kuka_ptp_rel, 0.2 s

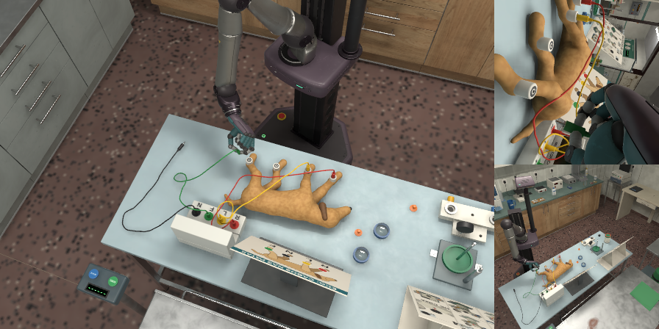R joints 22 39 8 125 -82 -57 -53, 499 72 134, 82 23 -53, -27 96 0, 0, tips 18 36 106, 19 57 108, 7 45 63, -10 42 56, -22 42 51. Torso joints 705. Camera 1026 688 1547, -32 -35 -88, -64 77 -7

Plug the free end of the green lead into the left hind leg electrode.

PTP_REL {A1 1.19, A2 2.86, A3 1.05, A4 3.57, A5 3.56, A6 -5.28, A7 -11.75}
GRIP(0.0)
